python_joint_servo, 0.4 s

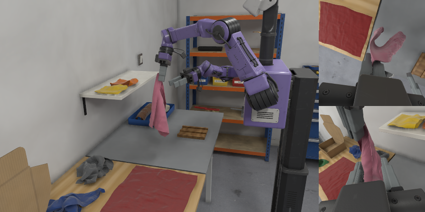R joints 65 55 118 138 -131 -53 65, 485 -18 385, 70 67 -26, 69 -72 0, 38. L joints 153 -9 32 73 6 -99 71, 527 58 426, 12 28 -95, 8 -96 -27, 6. Torso joints 806. Base. Camera 148 1323 732, 28 -90 -32, -96 -29 -3
right.servo_j([1.143, 0.958, 2.051, 2.401, -2.291, -0.932, 1.138])
right.gripper.move(0.038)
left.servo_j([2.666, -0.164, 0.558, 1.281, 0.100, -1.727, 1.238])
left.gripper.move(0.006)
torso.move(0.806)
base.move(0.000, 0.000, 0.000)

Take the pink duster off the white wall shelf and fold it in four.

right.servo_j([1.122, 0.825, 2.035, 2.388, -2.421, -1.171, 1.344])
right.gripper.move(0.035)
left.servo_j([2.619, -0.203, 0.513, 1.189, 0.166, -1.796, 1.332])
left.gripper.move(0.003)
